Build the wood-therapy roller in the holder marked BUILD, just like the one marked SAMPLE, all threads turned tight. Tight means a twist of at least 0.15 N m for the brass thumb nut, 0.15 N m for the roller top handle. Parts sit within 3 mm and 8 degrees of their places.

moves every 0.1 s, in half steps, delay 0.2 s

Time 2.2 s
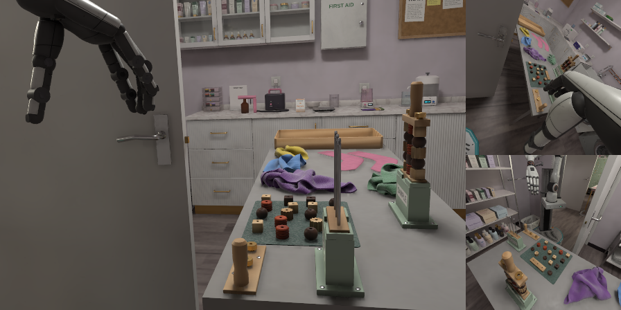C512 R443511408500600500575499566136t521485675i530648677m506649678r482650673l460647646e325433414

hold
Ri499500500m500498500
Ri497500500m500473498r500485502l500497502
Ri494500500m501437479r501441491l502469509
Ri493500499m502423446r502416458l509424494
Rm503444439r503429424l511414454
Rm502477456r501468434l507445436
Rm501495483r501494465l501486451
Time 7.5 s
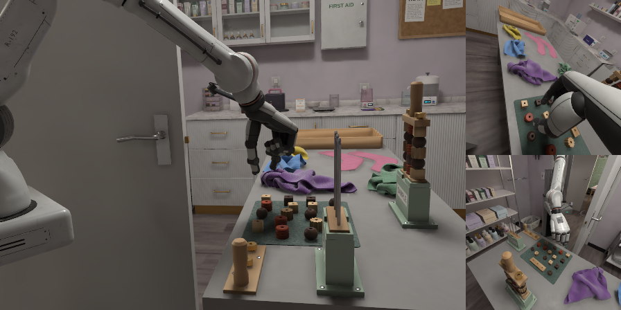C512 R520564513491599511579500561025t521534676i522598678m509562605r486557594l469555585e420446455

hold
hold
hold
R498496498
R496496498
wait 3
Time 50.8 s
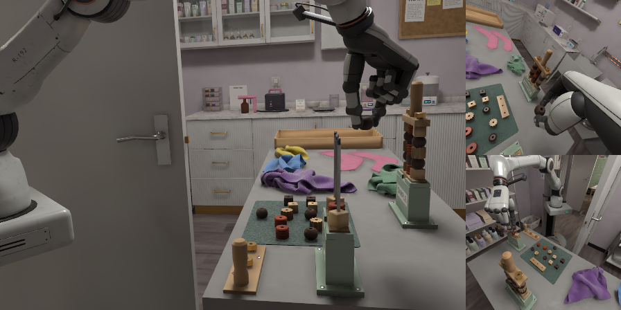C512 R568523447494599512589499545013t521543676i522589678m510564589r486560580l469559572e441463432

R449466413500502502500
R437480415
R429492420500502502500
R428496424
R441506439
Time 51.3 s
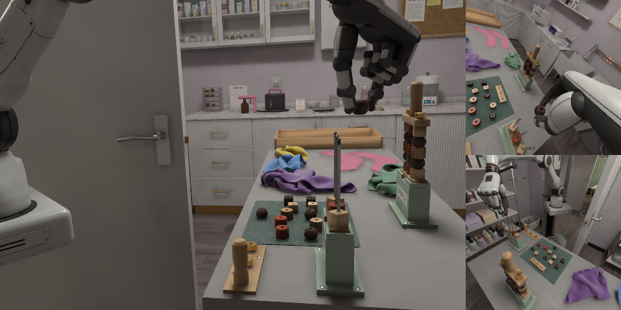C512 R554516424495599513590499543013t521543676i522589678m510564589r486560580l469559572e430453425

R460520458498502502500
R477528479
R490522495
R496514500
R498508502
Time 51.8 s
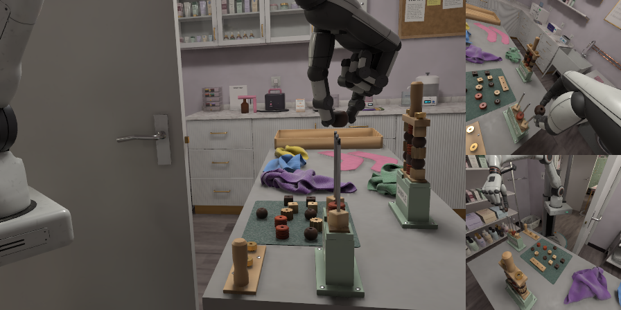C512 R544520414495599513591499542013t521543676i522589678m510564589r486560580l469559572e423449422

R498504502
R498502502
hold
hold
hold
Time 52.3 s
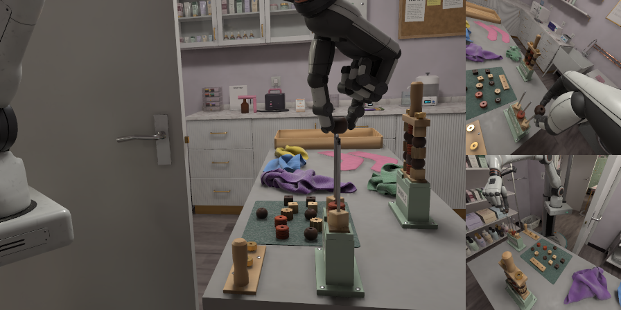C512 R545522414494599512591500542013t521543676i522589678m510564589r486560580l469559572e423449422

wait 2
R498502498
R498504498
R498506498
R498506500
R498508500
R498508502
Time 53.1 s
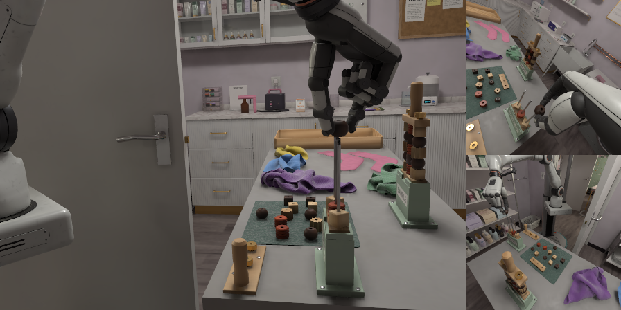C512 R545523414494599512591500542013t521543676i522589678m510564589r486560580l469559572e424449422

R498506502
R498506500
hold
R496500500
hold
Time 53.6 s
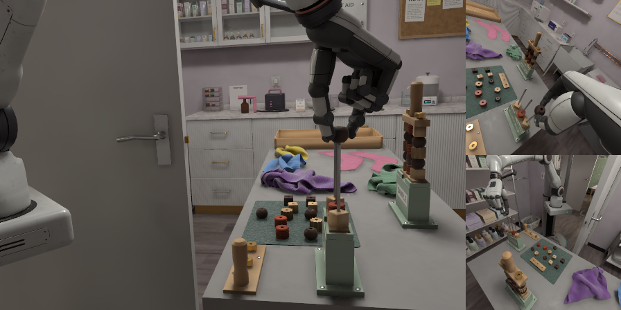C512 R545526414494599513591500542013t521543676i522589678m510564589r486560580l469559572e424450422

hold
R498532500
R498566500
R498592502
R496594500
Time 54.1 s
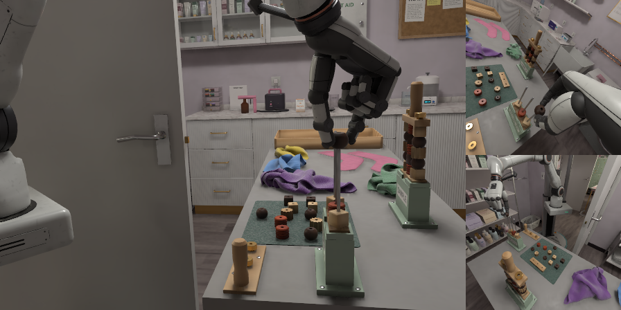C512 R545533414494599512591500542013t521543676i522589678m510564589r486560580l469559572e425450422

R496586500
R496566500
R496546502
R496528500
R496512500
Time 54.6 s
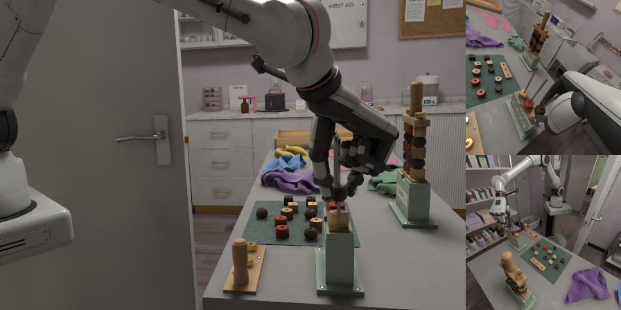C512 R545554414494599513591500542013t521543676i522589678m510564589r486560580l469559572e430454420

hold
hold
R498500500t502510498i501490498
R498504500t501503499i501497499
Rt500499500i500501500
R498494502i500501500
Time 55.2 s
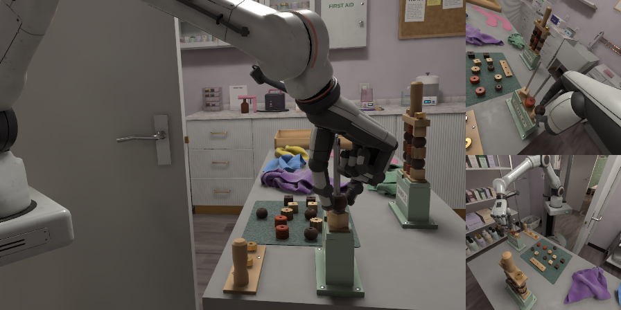C512 R545556414494599513591500542013t522543676i522590678m510564589r486560580l469559572e430455420

R498464502t500498500i500501500
R498432500t500498500i500502500
R498406500t500497500i500503500m500500503r500499502l500499502
R498398500t500497500m500496506r500496505l501496504
R498394500i500502500m499499508r500498508l501497507
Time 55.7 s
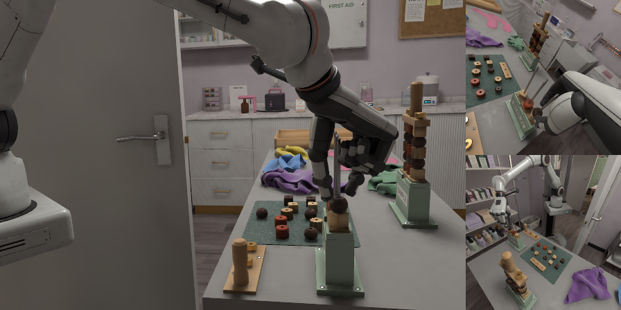C512 R545547414495599512591500542017t522540676i522593678m510564589r486560580l469559572e427452421

R498396504m499500507r500499505l501499504
R499410526500506502500m500500505r500500503l501500503
R503434552500512500500i499500500m500500503r500500503l500500502
R502466580500514500500m500500503
R503488598500514500500m500500503r500500503l500500502
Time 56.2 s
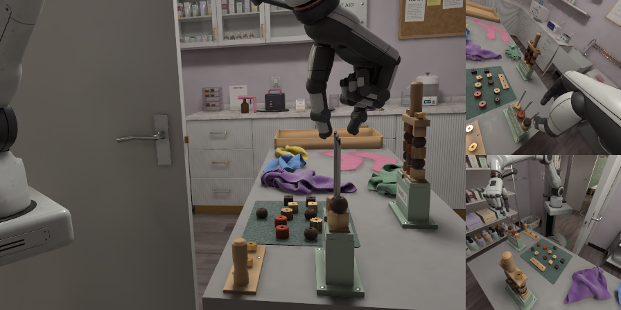C512 R545521417495599513592500539020t521538676i522596678m509561599r486557587l470556579e421447425

R504506606500516500500m500500503r500500503l501500502
R504516606500516500500m500500503r500500503l501500502
R502528602500514498500m499500503r500500503l501500503
R501540596500514498500m499501503
R501552592500516498500
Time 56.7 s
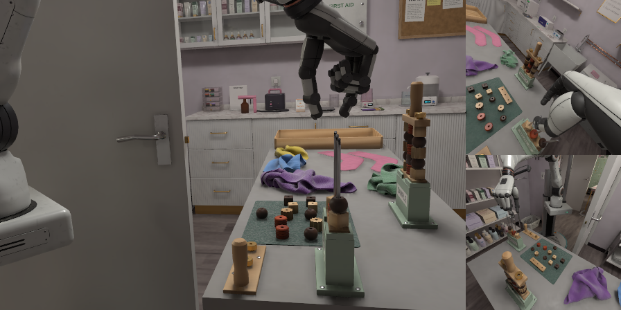C512 R547521444496599513597501525020t522538676i521596678m509561603r486557592l470556583e417443436

R503560588500516498500m500501501
R501564584500514498500
R500566580500514498500
R501566582500516498500
R501566582500516500500
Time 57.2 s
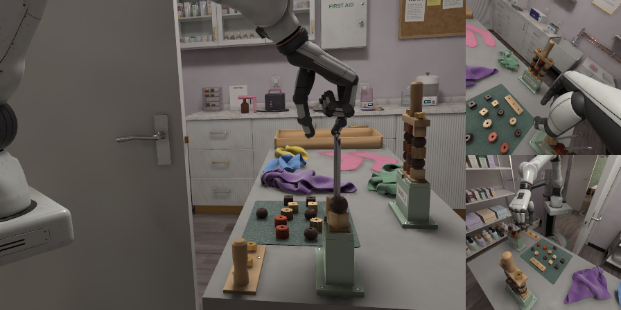C512 R549536468498599514599500511020t522538676i521596678m509562605r486557594l470556584e419444444

R503566582500514498500
R503566582500514498500i501499500
R503564582500516498500
R503564582500516498500
R501566582502516498500
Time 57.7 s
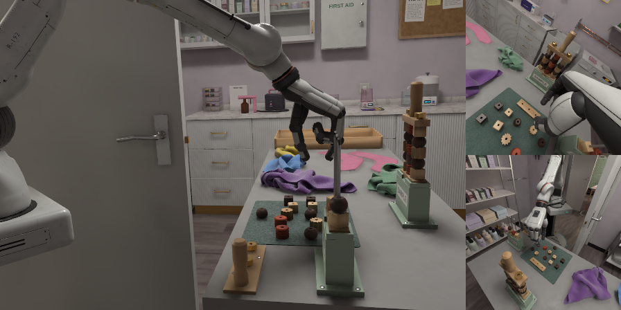C512 R551555491500599513600501496020t522538676i522596678m509562605r486557594l470556584e427451455

R502566580502516498500i499500500
R502562576500514498500
R502560572500514498500
R501554552500512498500
R500548534500510500500
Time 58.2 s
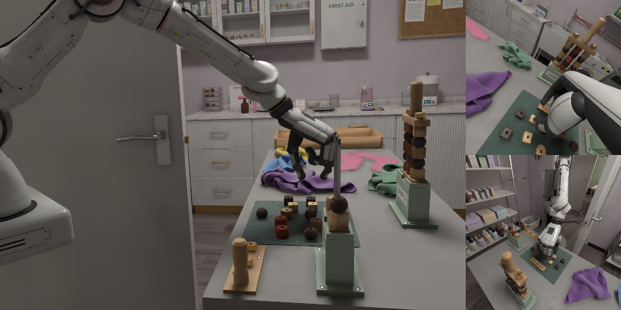C512 R552573513502599513598500482020t522538676i522596678m509562605r486557594l470556584e435463469

R501530514
R498518502
R498508498
R498506498
hold
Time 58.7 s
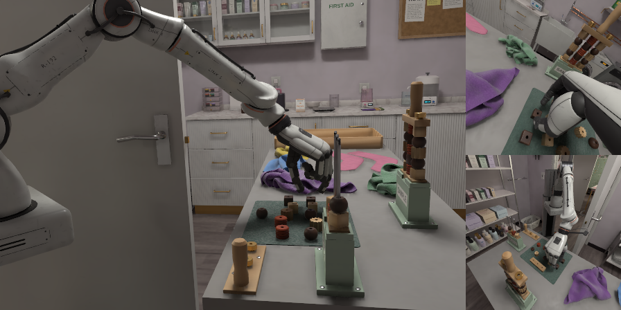C512 R553583520503599513597500477020t522538676i522596678m509562605r486557594l470556584e438468473

R500500498
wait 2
R498498500
hold
R498500500
R500512498
R500526496
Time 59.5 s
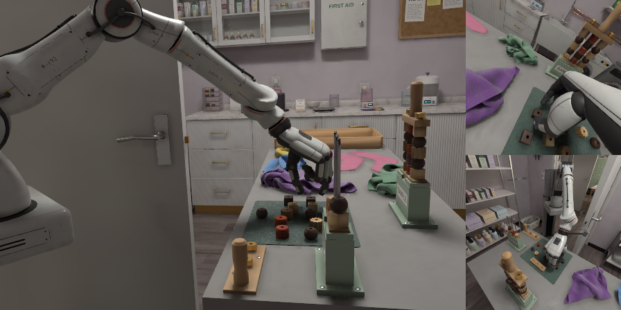C512 R553584520503599513597500477020t522538676i522596678m509562605r486557594l470556584e438469473

R500532496
R500526498
R498514498500502498500
hold
R498496500
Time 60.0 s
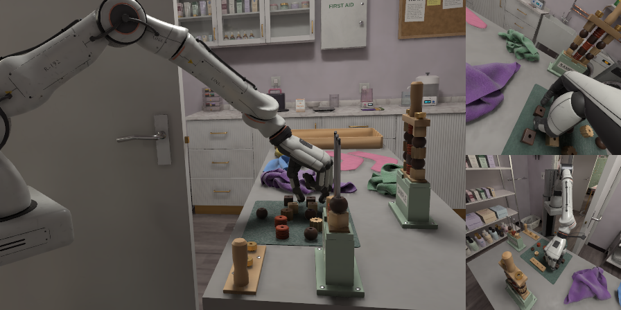C512 R553591519503599513597500476020t522538676i522596678m509562605r486557594l470556584e440472474

hold
Rt500501501i500497500
Rt500507501i500491500
Rt500511500i501488500
Rt500504499i500495499
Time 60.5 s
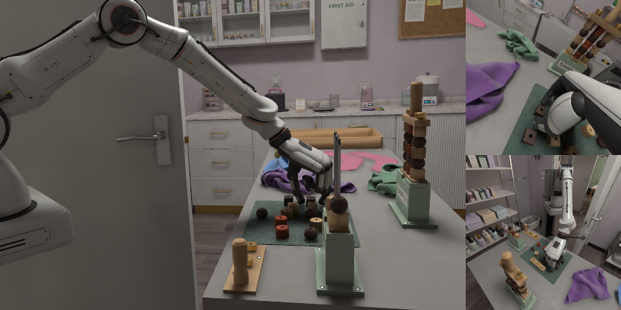C512 R553591519504599513597500476017t522539677i522593678m509562605r486557594l470556584e440472474

Rt500501499i500498499
Rt500506498i500493498m500500499r500500499l500500499
Rt501513497i502488497m500499495r500500496l500500496
Rt501516496i502485496l501501496
R498492500m500500495r500500496l501501496
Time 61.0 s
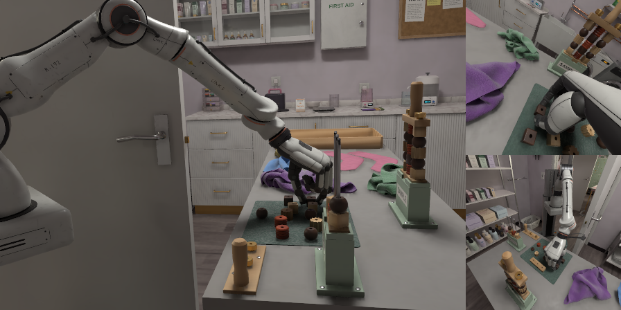C512 R553591519504599513597500476009t521544676i522587678m509562604r486557592l470556583e440472474

R498464498502498500500m500500495r500500496l501501496
R500434492502494500500r500500496
R498420466500490500500t502515496m500500496r500501496l500501497
R495420438500486502500m500500496r499501496l500501497
R496420422500484502500
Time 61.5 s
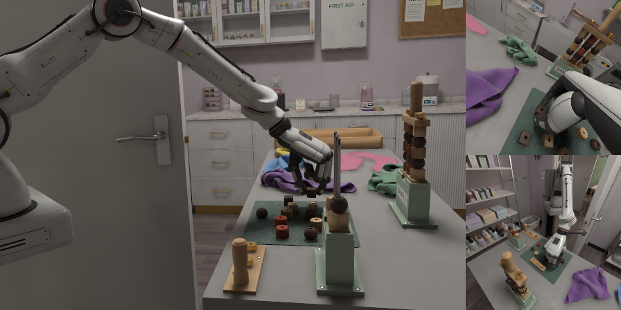C512 R553579517503599514598499480009t521544676i522586678m509562597r486557586l470557577e437465470

R496420420500484500500m500500496r499501496l500501497
R496422422500484500500m500500496l500501497
R496422422500484502500
R496424422500484502500m500501497r500502498l500501499
R494422422500484502500
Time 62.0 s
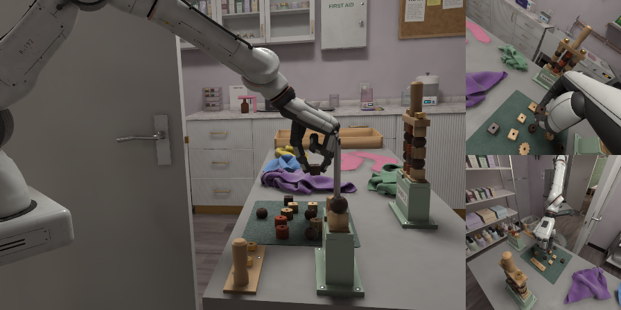C512 R552558496502599514600499495009t521544676i522586678m509562591r486558581l469559573e428452456

R494422422500484502500
R496420422500484502500
R496422424500484502500
R496422422500482502500
R494422422500482502500
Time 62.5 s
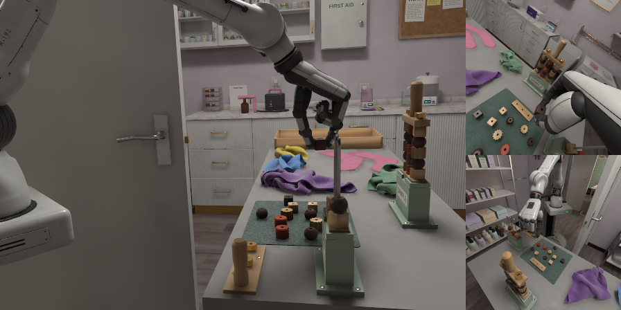C512 R550537475499599514599499510009t521544676i522586678m509563589r486560580l469560572e420445446

R494424420500484502500
R493432416500484502500
R495442408500484502500
R494460400500484502500
R492476396500484502500
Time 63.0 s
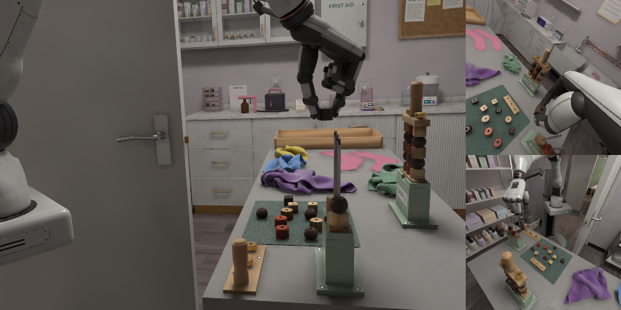C512 R548518453497599513596499526009t521544676i522586678m509563589r486560580l469560572e417443437

R492490396502484502500
R493498402500486502500
R494516426500488502500
R496526456500490500500
R497526482
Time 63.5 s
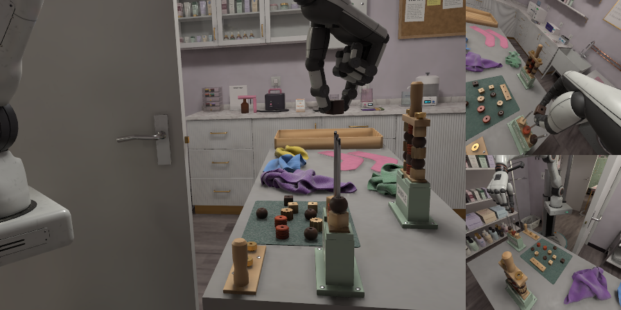C512 R547516427495599513592499540009t521544676i522586678m509563589r486560580l469560572e422447427

R496518496
R496510502498500502500
R498506500
R498502500
hold
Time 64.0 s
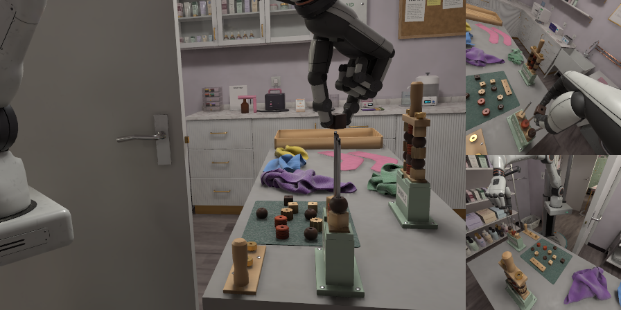C512 R546521424494599513591500542009t521544676i522586678m509563589r486560580l469560572e424448426

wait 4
R496498502
hold
hold
hold
R498500500
R500502500
R502506500
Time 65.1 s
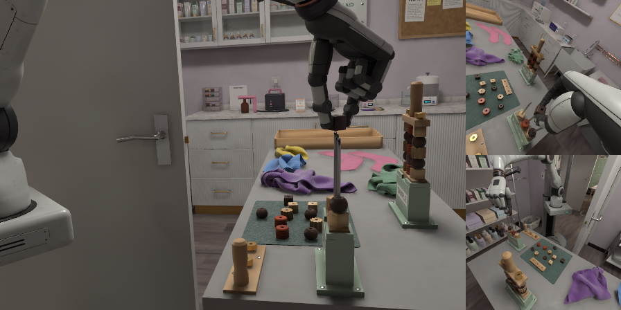C512 R546522424494599513591500542009t521544676i522586678m509563589r486560580l469560572e424448426

R500506500
R498508502
R498508502
R498508500
R496506500
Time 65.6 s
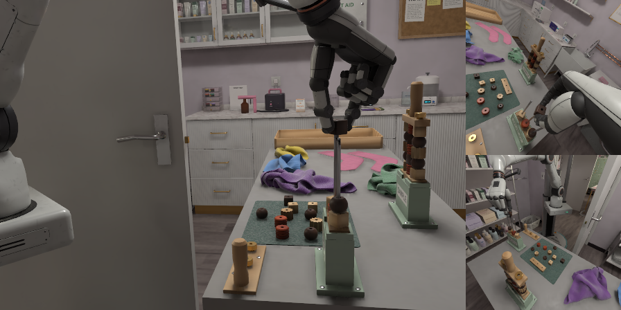C512 R547524424494599513591501542009t521544676i522586678m509563589r486560580l469560572e424449426

R496504500
hold
hold
R496532502
R496568502
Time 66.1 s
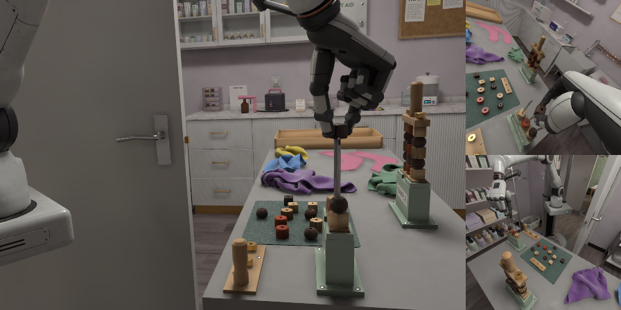C512 R547526424494599513591500542009t521544676i522586678m509563589r486560580l469560572e425449426

R498592500
R498590500
R496584500
R496566500500500498500
R496546500
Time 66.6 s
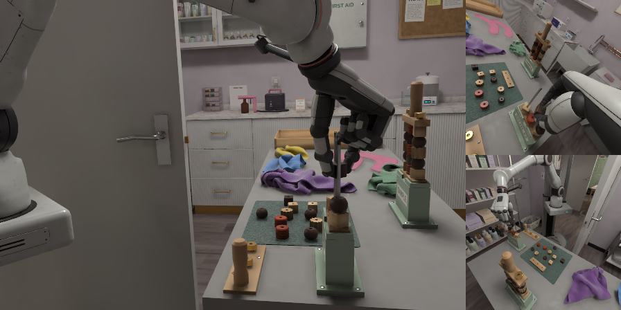C512 R547548424493599513591501542009t521544676i522586678m509563589r486560580l469560572e429453424

R496528500
R498512500
hold
hold
hold
